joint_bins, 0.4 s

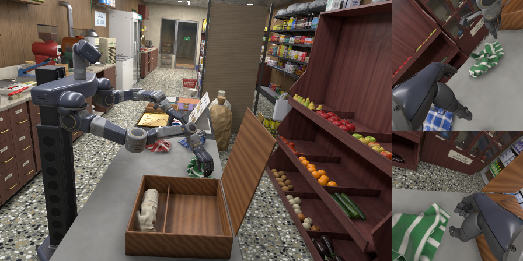R joints 6 79 -77 42 37 -80 76, 707 -132 73, 0 0 -100, 79 -62 0, 35, tips 15 22 124, 21 72 125, 4 72 125, -12 73 122, -27 75 109. L joints 57 87 -82 106 65 -57 34, 545 173 182, 17 -6 -98, -92 34 -18, 96, tips 15 12 123, 21 -106 124, 4 -107 125, -13 -107 122, -28 -105 102. Torso joints 520. Base. Camera 595 -1397 745, 4 94 -33, 100 -1 8

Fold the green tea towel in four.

125 121 122 120 128 139 132 93 128 128 128 128 128 128 128 128 128 128 128 128 128 128 128 128 128 128 128 129 128 128 255 128 128 128 128 128 128 128 128 128 128 128 128 128 128 128 127 128 128 128
